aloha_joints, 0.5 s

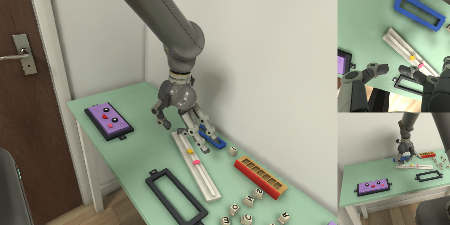R joints -29 30 -25 108 3 54 52, 573 82 83, 0 0 -100, 33 -94 0, 23, tips 0 -24 158, 30 124 157, 0 22 160, -30 123 159. Torso joints 699. Camera 206 -307 509, 55 62 -56, 78 -62 7
[-0.509, 0.517, -0.435, 1.878, 0.046, 0.944, 0.903, 0.15, 0.000, -0.024, 0.158, 0.030, 0.124, 0.157, 0.000, 0.022, 0.160, -0.030, 0.123, 0.159, 0.699]

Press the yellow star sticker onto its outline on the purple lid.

[-0.380, 0.570, -0.421, 1.814, 0.052, 0.956, 0.748, 0.15, 0.000, -0.024, 0.158, 0.030, 0.125, 0.157, 0.000, 0.022, 0.160, -0.030, 0.125, 0.157, 0.699]
